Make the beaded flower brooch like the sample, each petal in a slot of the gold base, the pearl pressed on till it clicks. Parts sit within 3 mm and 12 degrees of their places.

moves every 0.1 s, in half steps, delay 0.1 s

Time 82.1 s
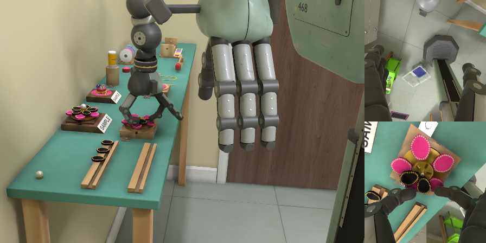C523 R479612508499600500586501551027t500476629i523602630m500521631r477599633e503503567 L514545363500600500476500597126t500576645i523426647m500426647r477426647e578446330

R498472493500510500500
R489460479500532500500
R477460455499566502500
R468468437500590503500e451486442
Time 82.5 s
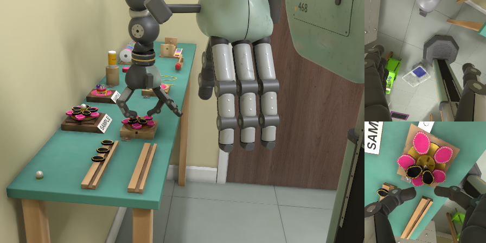C523 R477606505499600500594501534027t500476629i523602629m500521631r477598633e503502567 L514544363500600499476501597126t500576645i523426647m500426647r477426647e578446330

R462480431499598502500r500504496e449486435
R461488430499602502500
R465496430499604502500
R465500430500604503500
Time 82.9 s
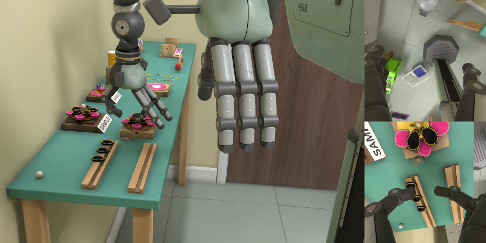C523 R469603490499600501593502463027t500476629i523602629m500521631r477598633e493500554 L514545363500600500476501597126t500576645i523426647m500426647r477426647e578446330

R462506431500604503500r500504496
R462512431500604503500r500506494e463520426
R463520434500600503500e467520424
R468528440500590503500r500504496e474512422
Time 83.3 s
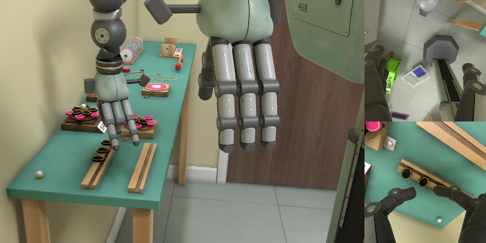C523 R461605476499600503540503409027t500476629i523602629m500521631r477598633e484503539 L514545363500600500476501597126t500576645i523426647m500426647r477426647e579446330

R475536451499574502500r500504496e477514435
R483536469499550502500
R493534487499524502500r500504496
R500524497499508502500
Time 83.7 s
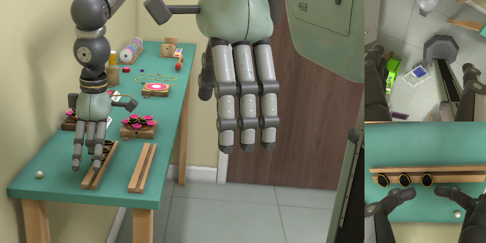C523 R455613466501600504494504400027t500476629i523602629m500521631r477598633e480507525 L514545362500600500476500597126t500576645i523426647m500426647r477426647e579446330

R502508501
R502500501
Rr500504496
hold
R502502501500502500500
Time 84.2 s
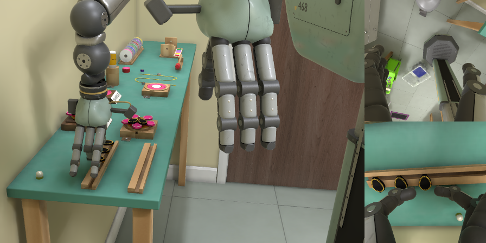C523 R455615466500600503492503400027t500476629i523602629m500521631r477598633e480509524 L514545363500600500476500597126t500576645i523426647m500426647r477426647e579446330

R499506502500504500500
R497510500500504500500r500504496
R498512499
R502510501
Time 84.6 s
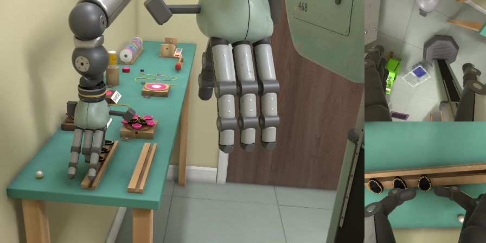C523 R454617466501600504490504401027t500476629i523602629m500521631r477598633e479510523 L514545363500600500476500597126t500576645i523426647m500426647r477426647e579446330

R503506502
R502502501r500504496
hold
hold
hold
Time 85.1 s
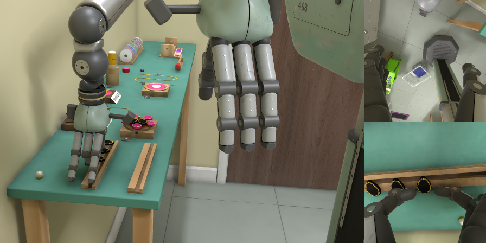C523 R454618466501600504490504401027t500476629i523602629m500521631r477597634e479511523 L514545363500600500476500597126t500576645i523426647m500426647r477426647e579446330

Rt500504500m500496500r500505495
Rt500505500m500495500
Rt500505500m500495500
Rt500504500m500495500
Rt500503500m500495500
